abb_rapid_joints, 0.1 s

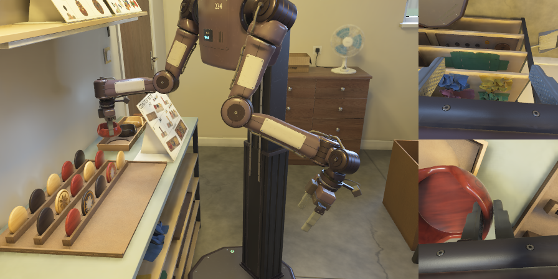R joints 21 7 44 66 70 -80 75, 371 -536 113, 0 0 -100, 16 99 0, 13. L joints 25 -7 137 94 -50 -103 -123, 87 411 70, 35 -29 -89, 64 77 0, 110. Torso joints 944. Base. Camera 819 1054 696, -49 -79 -37, -85 53 -2
T_ROB_R: MoveAbsJ [21.3,7.1,44.5,66.3,70.2,-79.6,75.3], vmax, fine, tool0;
T_ROB_R: g_MoveTo 13.0;
T_ROB_L: MoveAbsJ [25.4,-6.6,136.9,94.1,-49.7,-103.4,-123.4], vmax, fine, tool0;
T_ROB_L: g_MoveTo 110.0;
Set_torso [943.9];
Set_base [0.0,0.0,0.0];

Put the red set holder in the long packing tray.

T_ROB_R: MoveAbsJ [24.0,8.4,49.6,63.3,70.0,-76.4,80.4], vmax, fine, tool0;
T_ROB_R: g_MoveTo 0.0;
Set_base [-0.1,0.0,0.0];
